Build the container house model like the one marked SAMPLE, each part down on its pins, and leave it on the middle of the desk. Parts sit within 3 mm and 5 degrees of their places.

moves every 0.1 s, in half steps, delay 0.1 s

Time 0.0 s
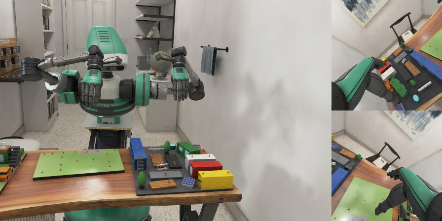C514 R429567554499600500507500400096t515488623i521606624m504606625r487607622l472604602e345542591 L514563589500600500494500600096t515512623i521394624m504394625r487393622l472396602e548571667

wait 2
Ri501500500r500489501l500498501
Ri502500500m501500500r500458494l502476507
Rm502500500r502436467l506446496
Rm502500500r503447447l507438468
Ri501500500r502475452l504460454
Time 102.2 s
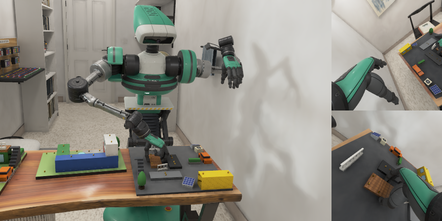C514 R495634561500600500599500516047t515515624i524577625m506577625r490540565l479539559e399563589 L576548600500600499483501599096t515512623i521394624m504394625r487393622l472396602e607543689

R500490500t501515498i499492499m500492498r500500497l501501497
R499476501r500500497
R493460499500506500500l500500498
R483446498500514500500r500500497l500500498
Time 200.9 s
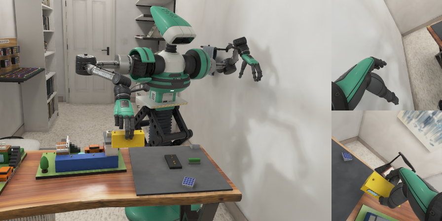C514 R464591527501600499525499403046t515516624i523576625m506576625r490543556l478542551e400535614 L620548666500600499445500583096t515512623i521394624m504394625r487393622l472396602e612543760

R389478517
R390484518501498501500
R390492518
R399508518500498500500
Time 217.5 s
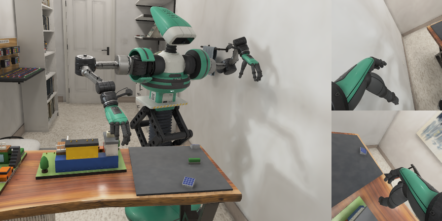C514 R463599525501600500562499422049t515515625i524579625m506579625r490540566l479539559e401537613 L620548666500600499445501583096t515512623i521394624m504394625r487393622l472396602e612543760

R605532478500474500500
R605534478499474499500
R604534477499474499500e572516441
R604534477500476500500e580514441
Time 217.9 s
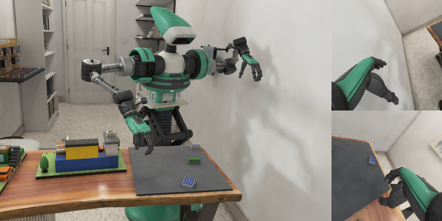C514 R485606520501600501576500435049t515515625i524579625m506579625r490540566l479539559e414541599 L620548666500600499445501583096t515512623i521394624m504394625r487393622l472396602e612543760

R605530478500476500500
R605534478500474500500
R602530475499474499500
R597532478499476499500
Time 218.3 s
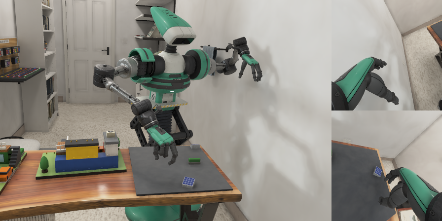C514 R507613515500600502587500450049t515515625i524579625m506579625r490540566l479539559e432546587 L620548666500600499445501583096t515512623i521394624m504394625r487393622l472396602e612543760

R584532483499480499500
R570530486500484500500
R551532490500488500500
R531536493499492499500
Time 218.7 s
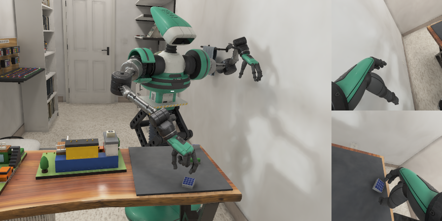C514 R525620511500600502593500464049t515515625i524579625m506579625r490540566l479539559e453552582 L620548666500600499445501583096t515512623i521394624m504394625r487393622l472396602e612543760

R514532497
R506522497
R501510499499500501500
hold
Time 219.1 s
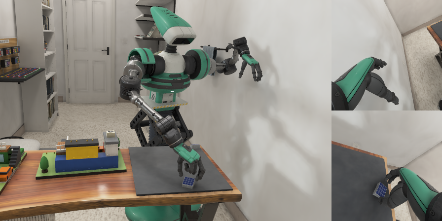C514 R530626510501600502594500467049t515515625i524579625m506579625r490540566l479539559e461556582 L620548666500600499445501583096t515512623i521394624m504394625r487393622l472396602e612543760

hold
hold
hold
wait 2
R499510501
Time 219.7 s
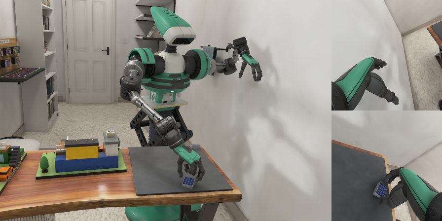C514 R529627510500600501594500467049t515515625i524579625m506579625r490540566l479539559e462557582 L620548666500600499445501583096t515512623i521394624m504394625r487393622l472396602e612543760

R499520501499500499500
R499526501
R500524500
R500520500
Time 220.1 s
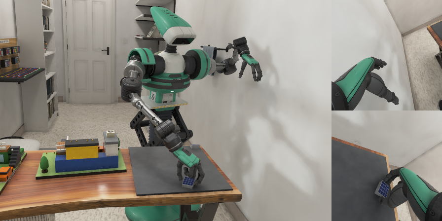C514 R529631510501600500594499467049t515515625i524579625m506579625r490540566l479539559e462558583 L620548666500600499445501583096t515512623i521394624m504394625r487393622l472396602e612543760

R500514500
hold
hold
hold
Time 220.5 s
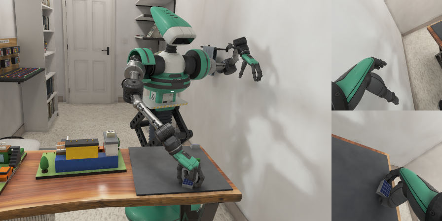C514 R529633510501600500595499467049t515515625i524579625m506579625r490540566l479539559e464560583 L620548666500600499445501583096t515512623i521394624m504394625r487393622l472396602e612543760

Rt500505500i500495500m500495500
R500500500
Rt500505500i500495500
Rt500505500i500495500m500495500
Rt500500499i500495500
Ri500499500m500499500
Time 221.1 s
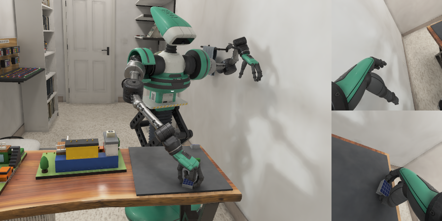C514 R529633510501600500594499467040t515519625i524574626m506574625r490540566l479539559e464560583 L620548666500600499445501583096t515512623i521394624m504394625r487393622l472396602e612543760

Rt500506499i500498500m500499500
Rt501514498i499497499m500498499r500500498l500500498
Rt501517497i499494498m500495498r500500497
Ri499493498m500494498l501500497
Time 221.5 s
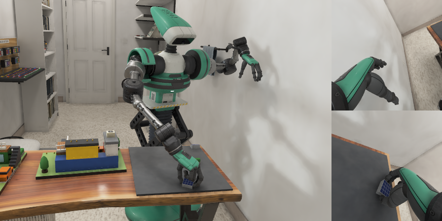C514 R529633510501600500594499467039t515519624i524573626m506573625r490540565l479539559e464560583 L620548666500600499445501583096t515512623i521394624m504394625r487393622l472396602e612543760

R499492501i499491499m500492498r500500497
R497478500t501514498i499491499r500500497l501501498
R489464500500506500500l500500498e467472494
R477456504500514500500r500500497l500500498
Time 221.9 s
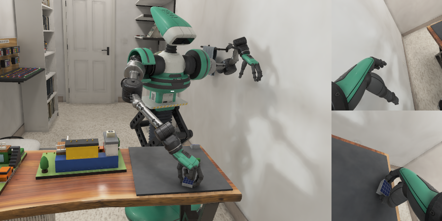C514 R529632510501600500594499467037t515521624i524573626m507573625r490540562l479540556e463559583 L620548666500600499445500583096t515512623i521394624m504394625r487393622l472396602e612543760

R462456506500522500500
R448468512500530500500t501515497i499493498m499494498r500501497l500501498
R440474512500538500500
R435474514500540500500
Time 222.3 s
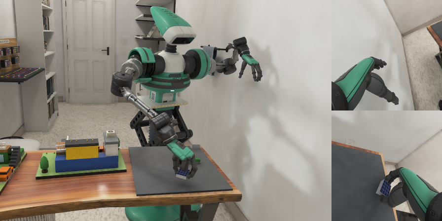C514 R522623511501600500589499454037t515520624i523572626m507573625r491540559l479540554e448552583 L620548666500600499445500583096t515512623i521394624m504394625r487393622l472396602e612543760

R435474514500540500500r499501499l500501498
R435476514500540500500
R437476512503540500500
R437476512503540500500r500501499
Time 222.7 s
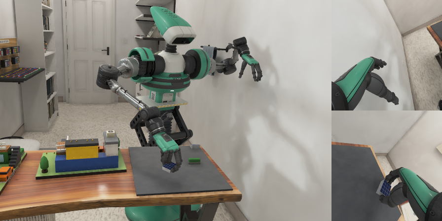C514 R508618514501600499572499430037t515520624i523572625m506573625r490541557l478541551e432545587 L620548666500600499445500583096t515512623i521394624m504394625r487393622l472396602e612543760

R435476511500540500500
R434478512500540500500
R435476514500540500500
R435478514500540500500
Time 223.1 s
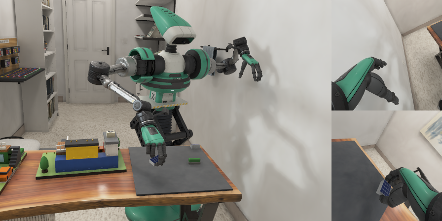C514 R495614517501600499549499413037t515520624i523572625m506573625r490542556l478542551e421542593 L620548666500600499445500583096t515512623i521394624m504394625r487393622l472396602e612543760

R437478512500540500500
R435480511501540501500
R435480511501540501500
R435480514500540500500
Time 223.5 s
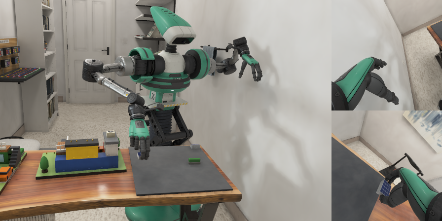C514 R481609519501600499522499403037t515520624i523572625m506573625r490542556l478541551e413540599 L620548666500600499445500583096t515512623i521394624m504394625r487393622l472396602e612543760

R435480514500540500500
R435480514501540501500
R437480512501538501500
R437480512500538500500
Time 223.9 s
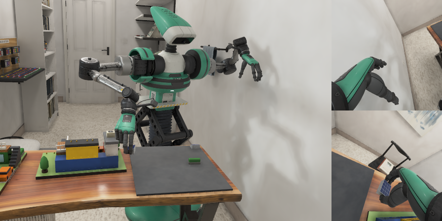C514 R468605522501600499493499400037t515520624i523572625m506573625r490542556l478541551e407539605 L620548666500600499445501583096t515512623i521394624m504394625r487393622l472396602e612543760

R437478512500540500500
R435478514500540500500
R435476514500540500500
R437478512501538501500
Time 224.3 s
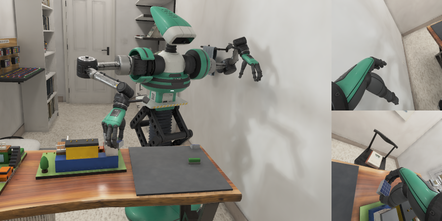C514 R454601524501600498465499406037t515520624i523572625m506573625r490542556l478541551e403538610 L620548666500600499445501583096t515512623i521394624m504394625r487393622l472396602e612543760

R437478512501538501500
R435480511500540500500e488504516
R434480512500540500500e489504515
R435486514501540501500e491504513
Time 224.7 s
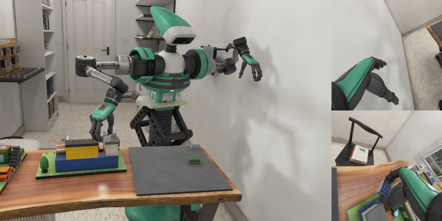C514 R441596527501600498440499420037t515520624i523572625m506573625r490542556l478541551e401538614 L620548666500600499445501583096t515512623i521394624m504394625r487393622l472396602e612543760

R437486512500540500500e490500510
R435492514500540500500
R437492512500538500500
R438496513501538501500
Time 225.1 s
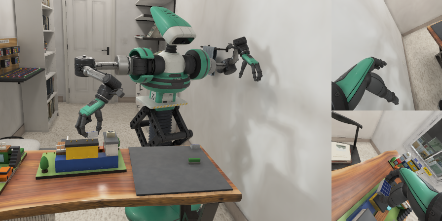C514 R427594529501600498420499440037t515520624i523572625m506573625r490542556l478541551e399538617 L620548666500600499445501583096t515512623i521394624m504394625r487393622l472396602e612543760

R444496510500534500500
R451496509500530500500
R459504508500526500500
R469518507501520501500
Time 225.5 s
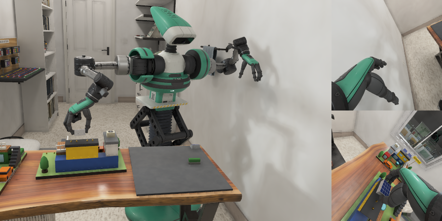C514 R415593532501600498407500462037t515520624i523572625m506573625r490542556l478541551e398538619 L620548666500600499445500583096t515512623i521394624m504394625r487393622l472396602e612543760

R480526504501512501500t500515497i500493499r500501499
R492524500
R496516502499502501500
R499508501
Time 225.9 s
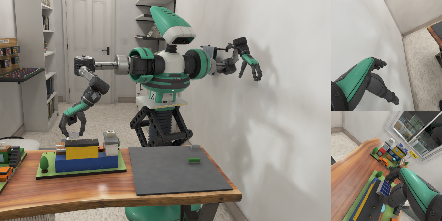C514 R411597533500600498404500472037t514520624i524573625m506573625r490543556l478542551e398538618 L620548666500600499445501583096t515512623i521394624m504394625r487393622l472396602e612543760

hold
hold
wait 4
R500502500
R501506499499502499500
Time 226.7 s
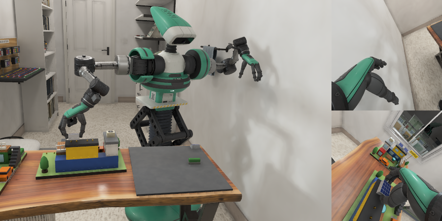C514 R410598533500600498404499472037t514520624i524572625m506573625r490543556l478542551e398538618 L620548666500600499445501583096t515512623i521394624m504394625r487393622l472396602e612543760

R501510499497504497500
R501510499
R500508500
R500508500
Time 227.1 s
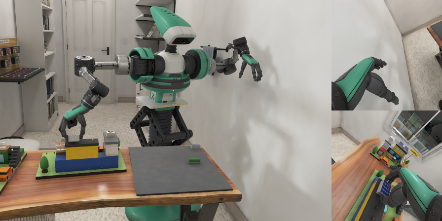C514 R411600532501600497404500474037t514520624i524572625m506573625r490543556l478542551e398538618 L620548666500600499445501583096t515512623i521394624m504394625r487393622l472396602e612543760

R500508500
R500508500
R500506500
R500504500t502515497
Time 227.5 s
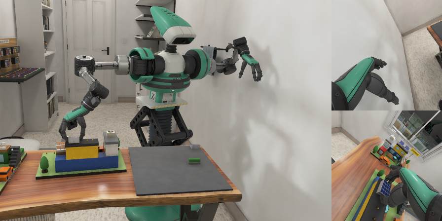C514 R411602532501600497404500474037t514520624i524572625m506573625r490543556l478542551e399538617 L620548666500600499445501583096t515512623i521394624m504394625r487393622l472396602e612543760

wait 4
Rt501508499i500496499m500496499
R500498500t500501500i500499500m500499500
Rt500499500i500501500m500501500
Rt500499500i500502500m500502500
R500498500t500498500i500503500m500502500
R500494500t500498500i500503500m500503500
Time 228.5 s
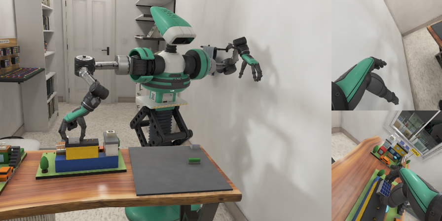C514 R411602532501600497404500474041t514518625i524574625m506574625r490543556l478542551e399538617 L620548666500600499445501583096t515512623i521394624m504394625r487393622l472396602e612543760

R500484500t500496500i500503500m500503500
R501470501r500499502l501498502
R506454503501498499500t501498500i500502500r500498506l500498505
R514444505501496499500t501500500i500501500r500499504l500499504
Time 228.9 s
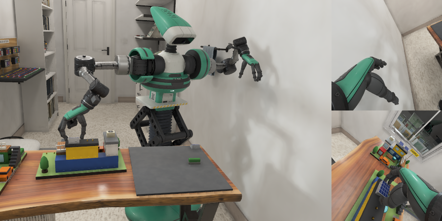C514 R411599532501600497404500474047t514515625i524577625m506578625r490543556l478541551e398538618 L620548666500600499445501583096t515512623i521394624m504394625r487393622l472396602e612543760

R534454513500490500500r500499507l499501504
R559472522500482500500t500501500l501500504e496506504
R582490530501476501500r500499505l501499504e499508501
R597498533501472501500
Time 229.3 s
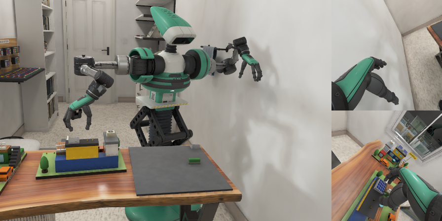C514 R418590535501600497406500467048t515515625i524578625m506578625r490541564l478540557e398538619 L620548666500600499445501583096t515512623i521394624m504394625r487393622l472396602e612543760

R605504537501470499500
R605508540501470499500
R603512542501470499500
R603518542501468499500
